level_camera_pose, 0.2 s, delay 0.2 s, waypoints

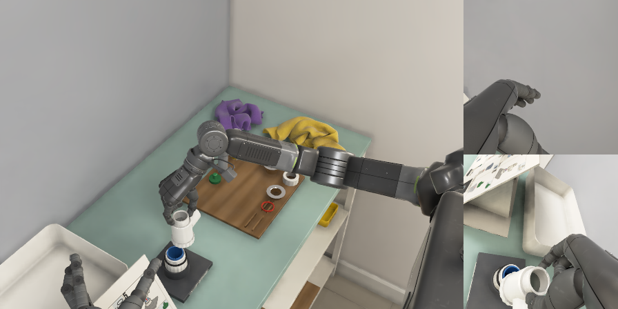R -110 949 835, 0 100 0, -83 0 -56, 21, tips 15 21 124, 15 70 125, 7 45 63, -10 42 56, -22 42 51. L -161 621 452, 2 -17 98, 100 1 -2, 96, tips 15 12 123, 21 -106 124, 4 -106 125, -13 -107 122, -28 -104 102. Base. Camera 1142, 1 66 75, 100 -2 0
R473737459500600500417500444021t500500500i500500500m500500500r500500500l500500500 L460655363502483598600501498096t500500500i500500500m500500500r500500500l500500500 B500500500

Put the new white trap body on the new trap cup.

R468739452500600500432500427007t501518496i502483496r501499500l501499501 L460655363502483598600502498096
